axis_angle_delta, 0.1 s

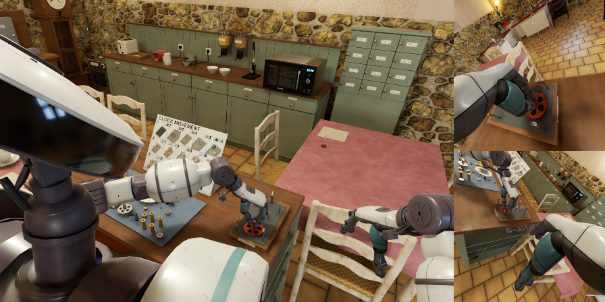R 495 -455 251, 0 0 -100, 87 50 -1, 119, tips 21 -14 152, 30 130 154, 6 130 155. L 677 -129 74, 2 -6 -100, -31 95 -6, 1, tips 21 -47 153, 34 -70 155, 9 -67 154. Base. Camera -108 -245 837, 83 25 -50, 30 -95 3

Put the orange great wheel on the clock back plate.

right position: 0.0 0.0 0.0; thumb: 0.0 0.0 0.0; index: 0.0 0.0 0.0
left position: 0.0 0.0 -0.1; rotation: -0.49 -0.86 0.15 0.1; gripper: 0.0; thumb: 0.0 -0.1 -0.1; index: -0.1 0.2 -0.1; middle: 0.0 0.1 -0.1
base: 0.0 0.0 0.0
